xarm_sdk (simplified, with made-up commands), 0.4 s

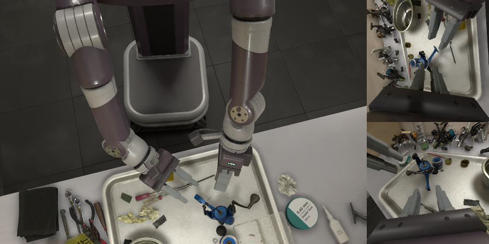R 640 57 66, 50 70 -51, 78 -62 -8, 40. L 634 138 132, 52 -20 -83, -81 18 -55, 20. Camera 766 40 951, -34 2 -94, 7 100 0
right.set_servo_cartesian([640.2, 56.5, 65.9, -170.6, -59.1, 43.3])
right.set_gripper_position(360)
left.set_servo_cartesian([634.2, 138.0, 132.0, -146.3, -3.8, -105.0])
left.set_gripper_position(179)

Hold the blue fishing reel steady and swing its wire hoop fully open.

right.set_servo_cartesian([661.2, 85.6, 43.5, -170.8, -59.2, 43.3])
left.set_servo_cartesian([643.4, 131.9, 117.7, -146.2, -3.8, -105.0])
